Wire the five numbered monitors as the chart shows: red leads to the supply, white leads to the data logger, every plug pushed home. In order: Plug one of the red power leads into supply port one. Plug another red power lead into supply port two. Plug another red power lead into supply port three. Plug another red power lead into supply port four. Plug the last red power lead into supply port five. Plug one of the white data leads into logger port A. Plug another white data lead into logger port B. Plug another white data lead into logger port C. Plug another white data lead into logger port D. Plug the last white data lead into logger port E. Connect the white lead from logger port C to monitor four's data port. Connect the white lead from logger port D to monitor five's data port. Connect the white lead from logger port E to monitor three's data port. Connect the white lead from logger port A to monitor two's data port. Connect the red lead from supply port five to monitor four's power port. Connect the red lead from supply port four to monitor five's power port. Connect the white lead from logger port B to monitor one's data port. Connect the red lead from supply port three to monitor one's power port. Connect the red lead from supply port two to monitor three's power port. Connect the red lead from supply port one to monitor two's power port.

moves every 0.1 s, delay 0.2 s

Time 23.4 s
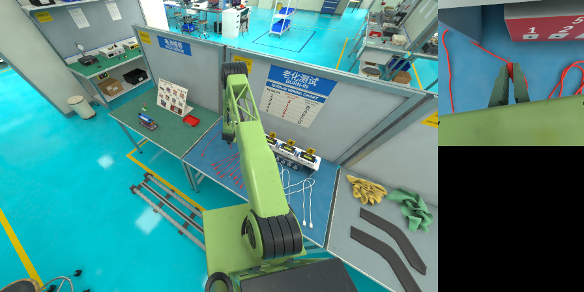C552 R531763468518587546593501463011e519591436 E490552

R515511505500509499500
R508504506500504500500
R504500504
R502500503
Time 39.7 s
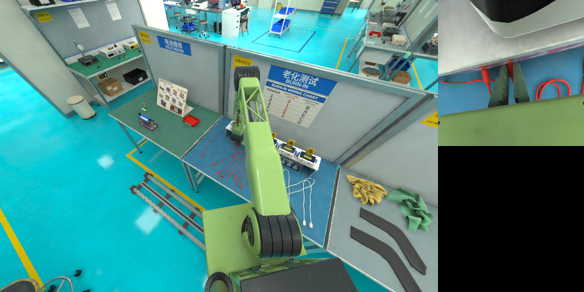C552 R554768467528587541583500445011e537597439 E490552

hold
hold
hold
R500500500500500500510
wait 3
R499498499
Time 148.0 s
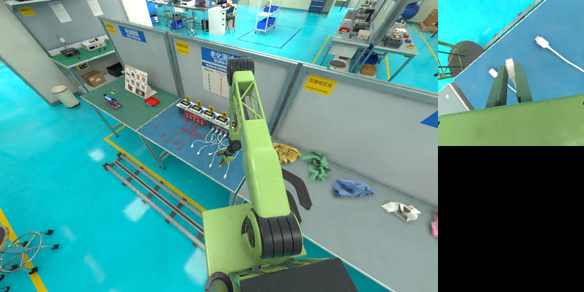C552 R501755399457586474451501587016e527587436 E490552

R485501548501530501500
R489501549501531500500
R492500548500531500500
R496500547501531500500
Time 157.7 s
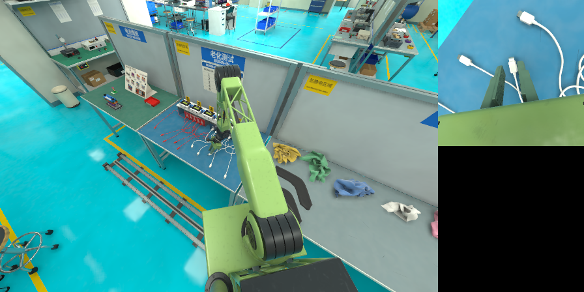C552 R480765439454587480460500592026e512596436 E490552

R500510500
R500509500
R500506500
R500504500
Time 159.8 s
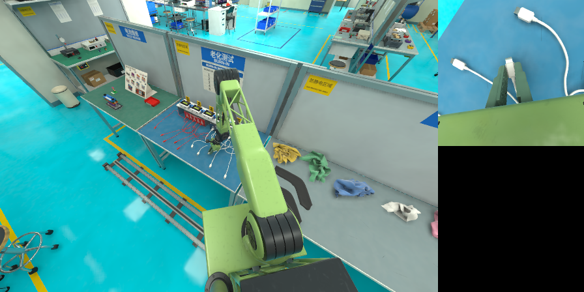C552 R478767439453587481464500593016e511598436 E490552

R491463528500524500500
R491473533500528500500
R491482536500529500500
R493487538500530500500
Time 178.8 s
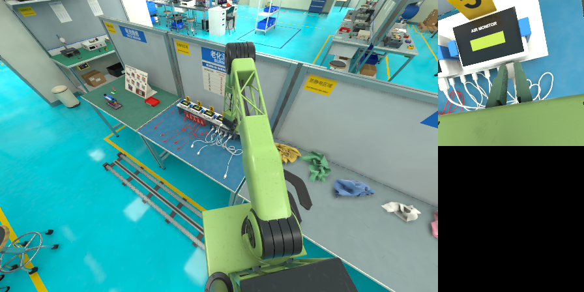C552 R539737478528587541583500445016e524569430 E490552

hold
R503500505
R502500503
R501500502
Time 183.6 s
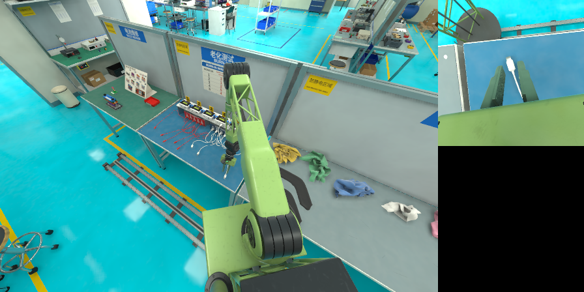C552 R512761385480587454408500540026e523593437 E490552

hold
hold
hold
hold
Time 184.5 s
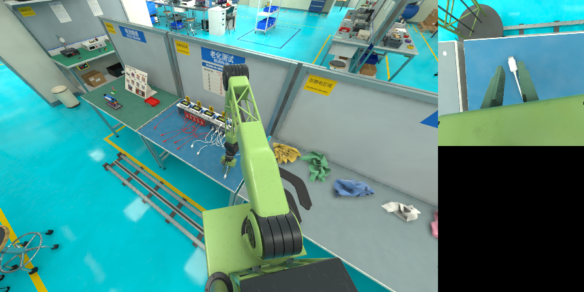C552 R513763385482587453407500536026e522595437 E490552

R499514497
R499512498500499500500
R500510499
R500508500
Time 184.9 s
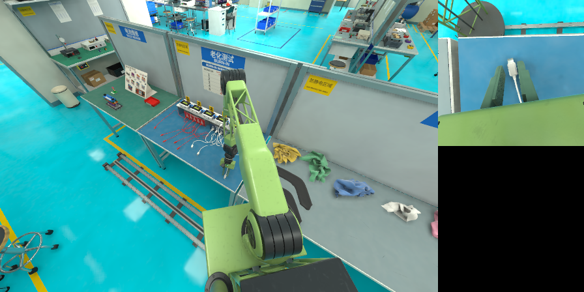C552 R513769383484587452406500533026e519601438 E490552

R500506500
R500505500
R500503500
R500502500
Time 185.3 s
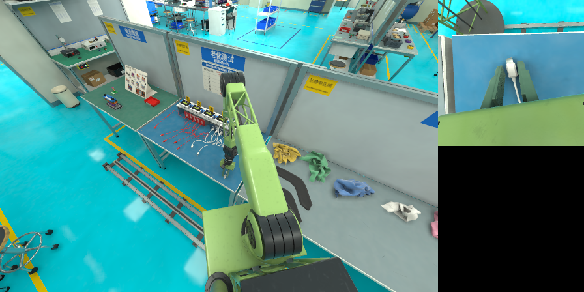C552 R513773383484587453405500533026e519605439 E490552

hold
hold
R500500501500500500474
hold
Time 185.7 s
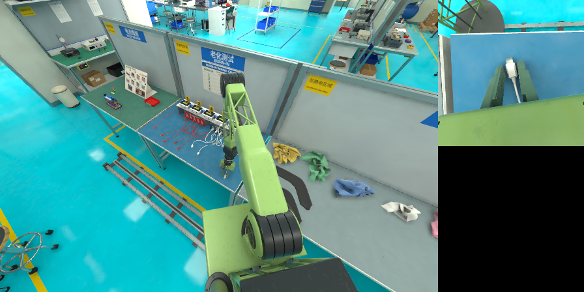C552 R513773383484587453405500533026e519606439 E490552

R500500500
hold
hold
hold
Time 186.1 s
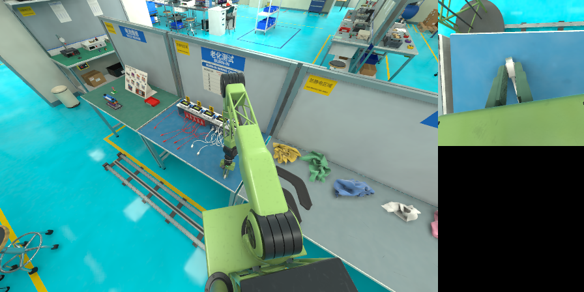C552 R513773383484587453405500533016e519606439 E490552

hold
hold
R500494500
R499486500
R495477502500504500500
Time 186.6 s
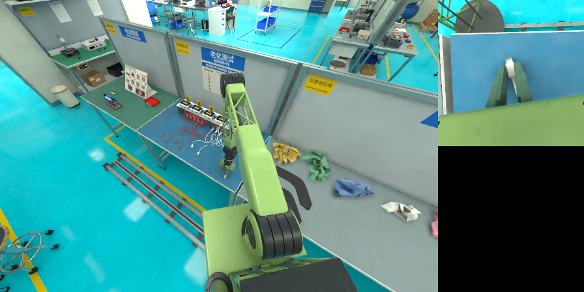C552 R513773383484587453405500533016e519606439 E490552

R490470504500510500500
R484463508500516500500
R478460513500521500500
R470466522500524500500
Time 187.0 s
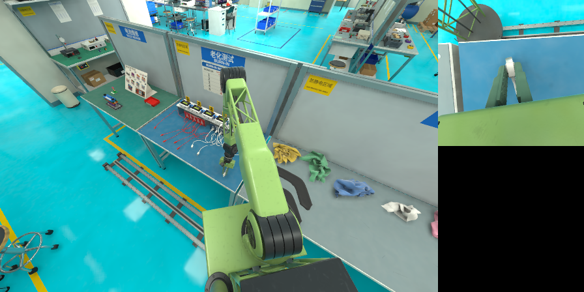C552 R510764384481587454408500539016e519596437 E490552

R464474531500526500500
R462484538500527501500
R462491542500526501500
R463494545500526501500
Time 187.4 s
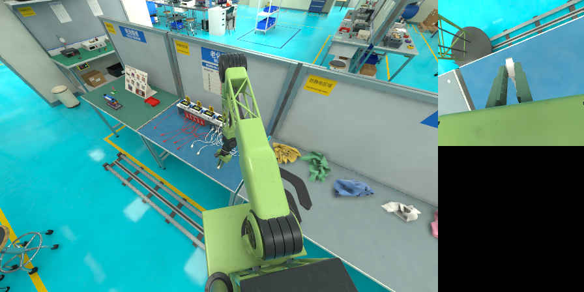C552 R498749393467587464428501569016e516579432 E490552

R464494546500526501500
R467494548501526500500
R470494550501526500500
R472494551501527500500
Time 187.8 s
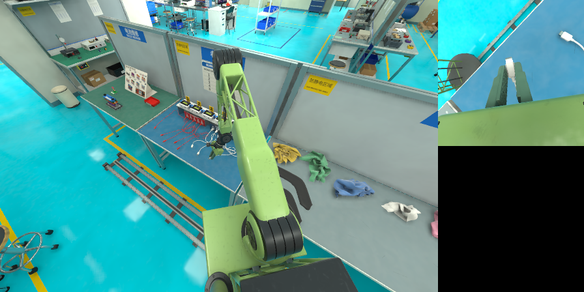C552 R481745412455587479460501592016e509575429 E490552

R475494553501527500500
R477494554501528500500
R480494555501529500500
R483494555501529500500
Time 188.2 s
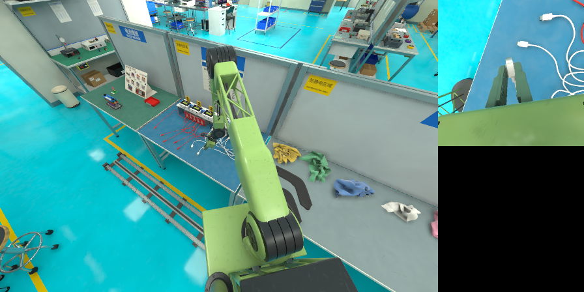C552 R469742435451587499500501600016e502572427 E490552

R486494555501530500500
R489494555501530500500
R492493553501530500500
R496494550501530499500
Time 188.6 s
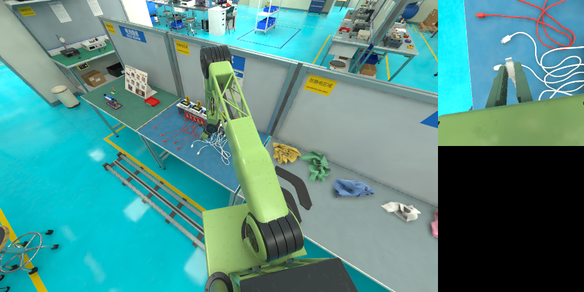C552 R461739459455587521544501590016e496571424 E490552

R498494546500529499500
R499495536500524500500
R501497528501519500500
R503498524501517499500
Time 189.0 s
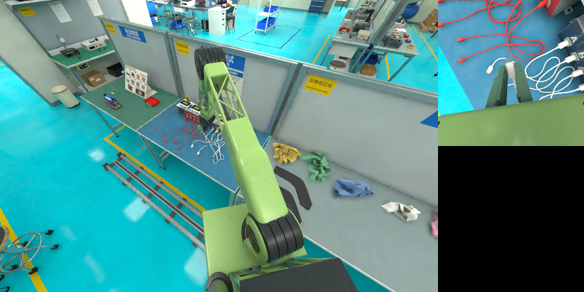C552 R459736481469587538578501562016e490571423 E490552

R502498521500516499500
R502498516500513499500
R502499513500511500500
R502499511500510500500
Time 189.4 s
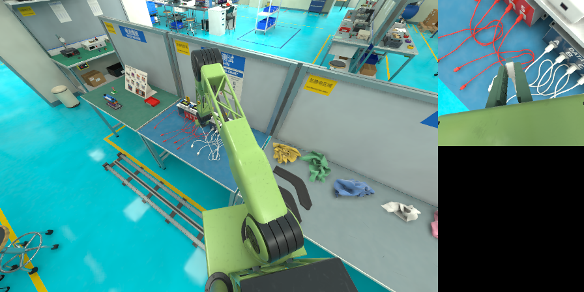C552 R459734492480587546592501538016e487573422 E490552

R502498512500510500500
R502498511500510500500
R502498511501510499500
R503499510501511499500
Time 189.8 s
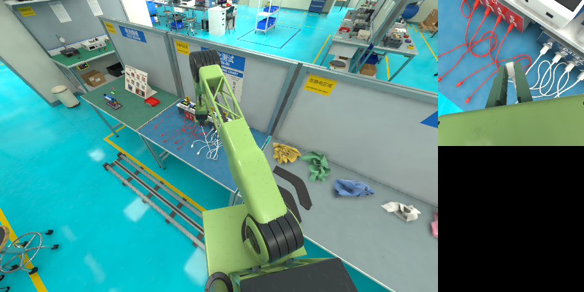C552 R460734498488587548597501523016e485574422 E490552

R503499509500511500500
R503498509500510500500
R502498509500510500500
R501498509500510500500
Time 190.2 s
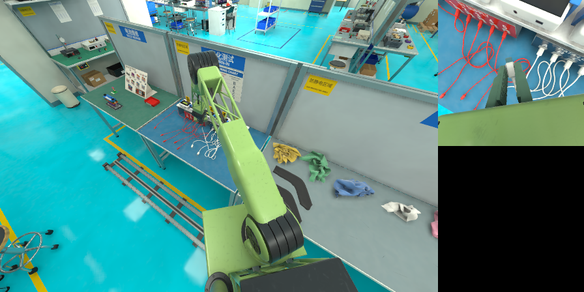C552 R461733503496587550600500507016e483576422 E490552

R503499509500511500500
R504498509500514500500
R503498509500515500500
R503499509500515500500
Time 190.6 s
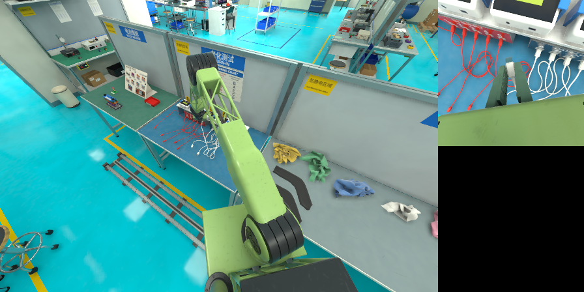C552 R462732507504587550600500491016e482577422 E490552

R508503509500517500500
R513506510500520500500
R517510509500519499500
R519514506500516499500
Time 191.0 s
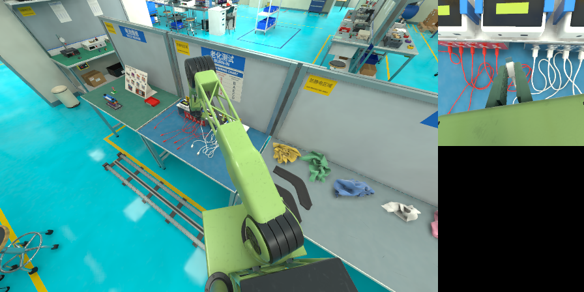C552 R464732511516587547595501467016e479581422 E490552

R516512505501511500500
R509505506
R504501504500501500500
R502500503
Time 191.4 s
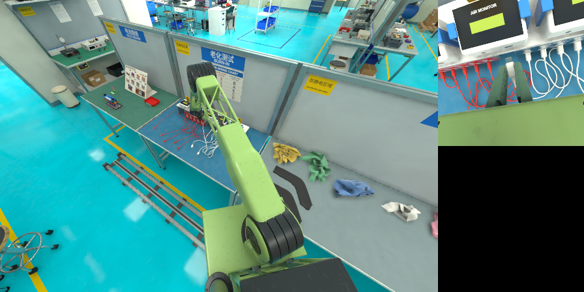C552 R472737514527587542584500446016e480588425 E490552

hold
hold
hold
hold
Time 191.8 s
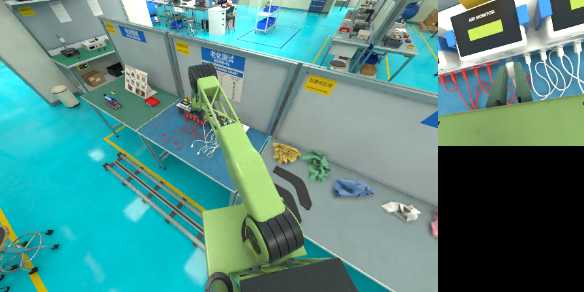C552 R473738515527587542583500445016e481589426 E490552

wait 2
R502500502
R504500503500500499500
R504500504
R503500504
R503500504
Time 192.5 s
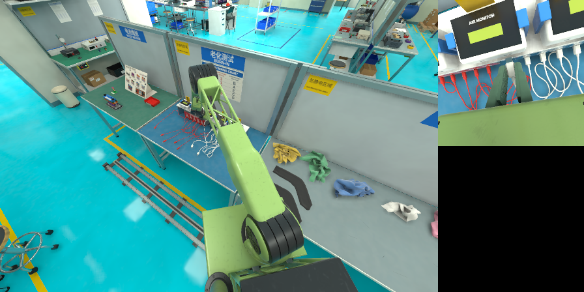C552 R474738516528587542583500445016e482590426 E490552

R503500505
R503500505
R503500506
R504500507
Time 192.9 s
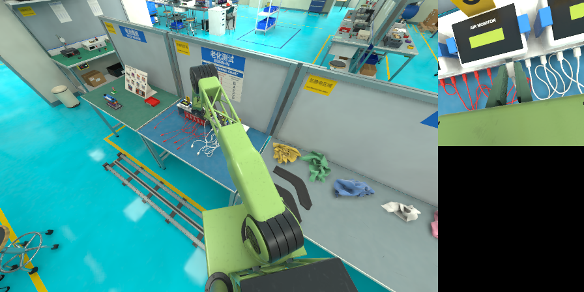C552 R475738518528587541583500445016e483591427 E490552

R504500507501500500500
R505500508
hold
R503500505
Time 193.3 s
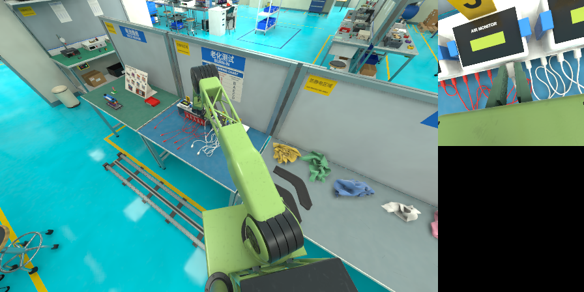C552 R476738519527587541583500445016e484591427 E490552

hold
R502500503
R501500502
R501500501
R501500501
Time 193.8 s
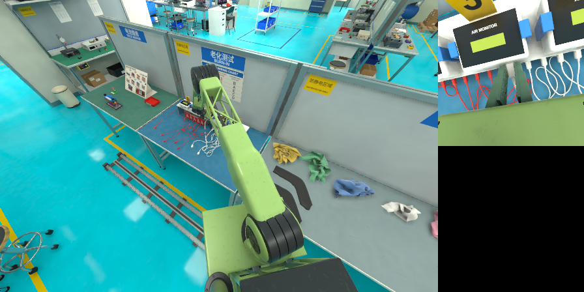C552 R476738519527587541583500445016e484591427 E490552

hold
hold
R500500500
hold
hold
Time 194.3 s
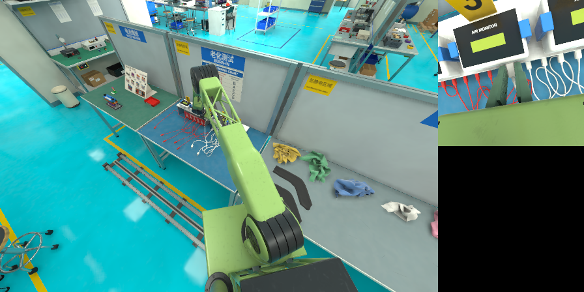C552 R476738519528587542583500445016e484591427 E490552

hold
R500500500500500500510
hold
hold
hold
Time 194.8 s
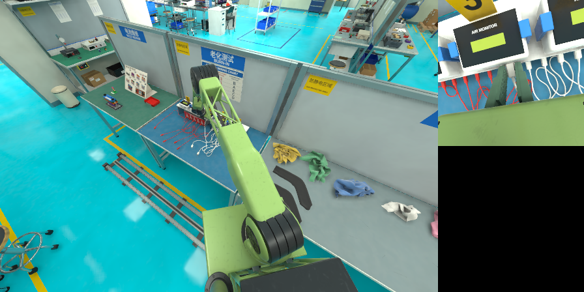C552 R476738519528586542583500445022e483591427 E490552

hold
R499496498
R498491495
R493486488
R487484480
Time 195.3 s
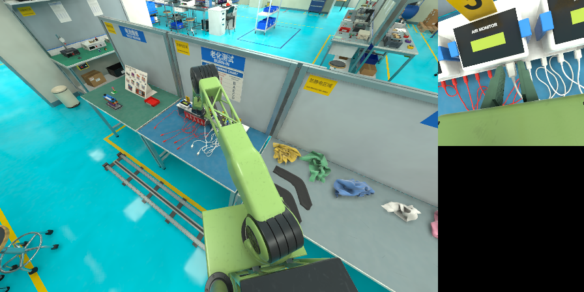C552 R476737519528586542583500445026e483591426 E490552

R482484474
R481484471
R484488474
R487491480
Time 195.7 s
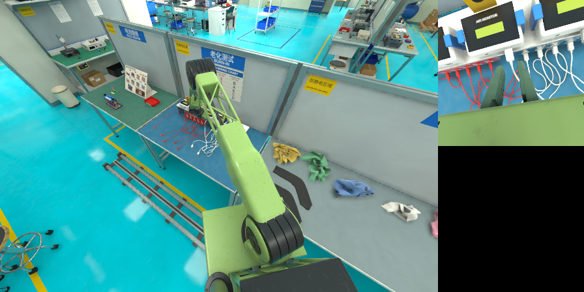C552 R470730511528586542583500445026e479582422 E490552

R491495486
R494496492
R497497496
hold
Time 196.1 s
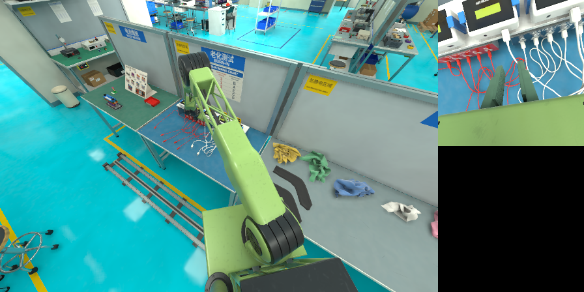C552 R465726501528586542583500445026e474575417 E490552

hold
hold
B502502500
B508508500
B516517500
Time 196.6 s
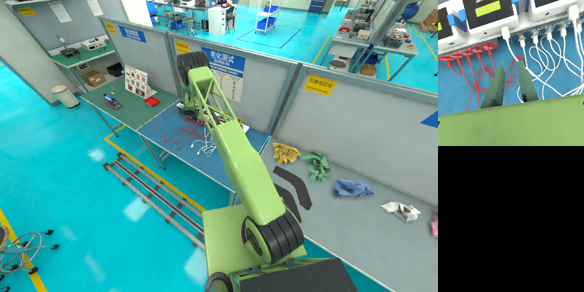C552 R464725500528586542583500445026e473574417 E490552

R499502501 B525527500
B533535500
B538540500
B541543500
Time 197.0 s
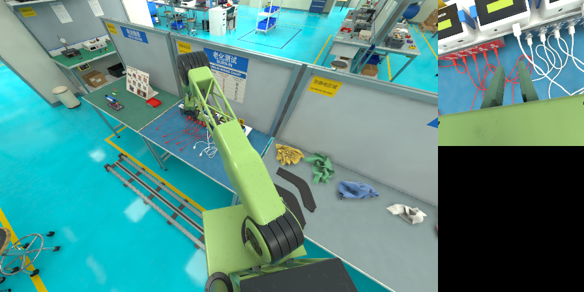C552 R464725501528586542583500445026e473574417 E490552

B542544500
B541543500
B537540500
B533535500
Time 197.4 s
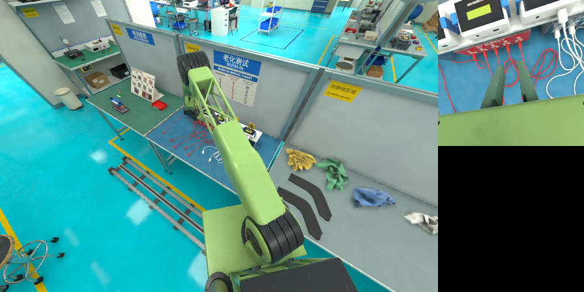C552 R464725500528586542583500445026e473574417 E490552

B527528500
B518520500
B509510500
hold
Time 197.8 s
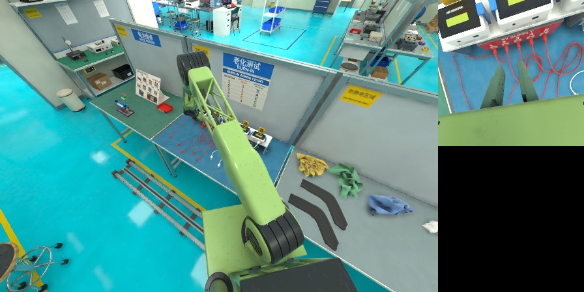C552 R464726500528586542583500445026e474574416 E490552

hold
hold
hold
hold
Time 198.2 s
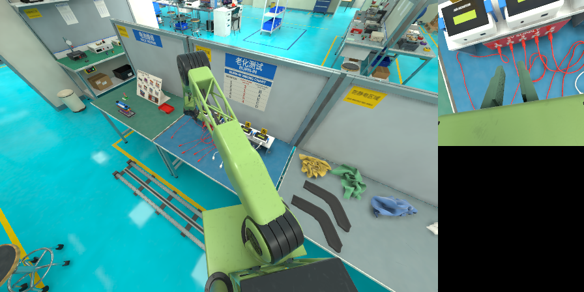C552 R464725500528586542583500445026e473574417 E490552

hold
R499500502501497499500
R497501504502492499500
R494501505503487499500
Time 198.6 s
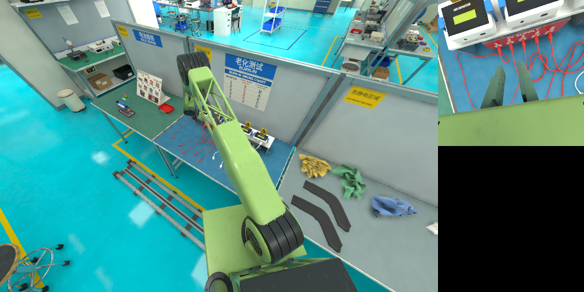C552 R464725501528586542584500445026e473574417 E490552

R492501507504483498500
R491501506504482498500
R491502504504483499500
R490502503504484500500
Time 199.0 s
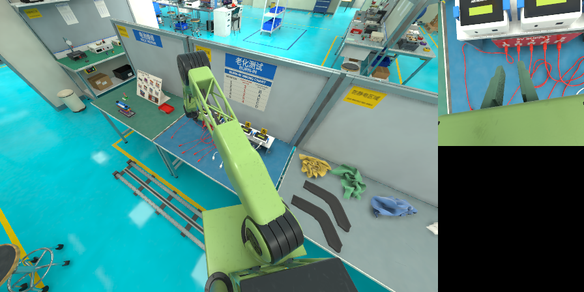C552 R461726503520583552593500464026e474574417 E490552

R490502502504484500500
R491502501503484500500
R491502500503485500500
R490502499503485500500
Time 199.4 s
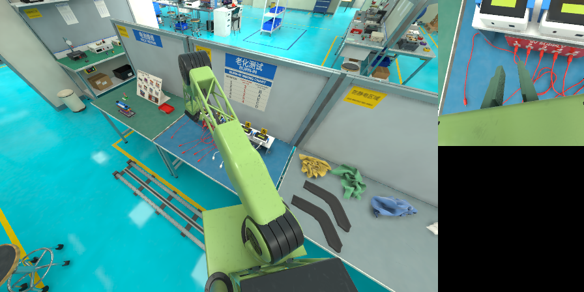C552 R457727504507580560599500489026e475574417 E490552

R489503498502484500500
R490503497502484500500
R490503495502484501500
R489503494502483501500
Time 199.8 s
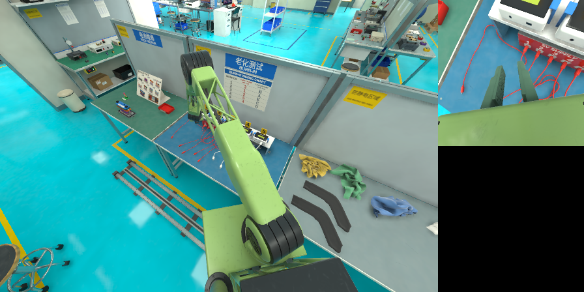C552 R452728503493578562599500512026e477574418 E490552

R490503493501483501500
R490504491501482501500
R490504489501481501500
R490504487501481500500
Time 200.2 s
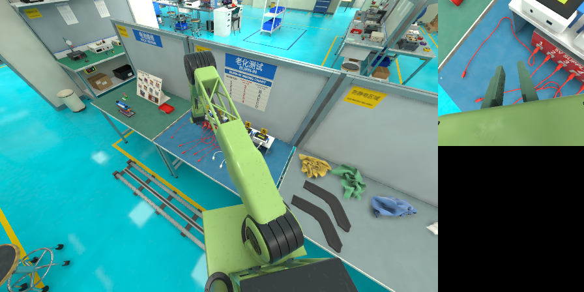C552 R448729500476576560593500537026e480575420 E490552

R491504484500480500500
R491505482500478501500
R493506480500477501500
R494507477500476500500
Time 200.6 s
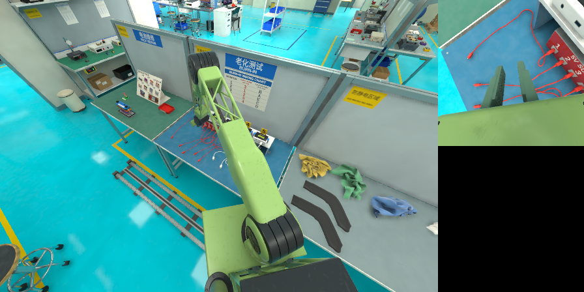C552 R443731494459576551578500563026e484576422 E490552

R495507474499475500500
R498508471499474499500
R501509469499473499500
R503509466499471499500
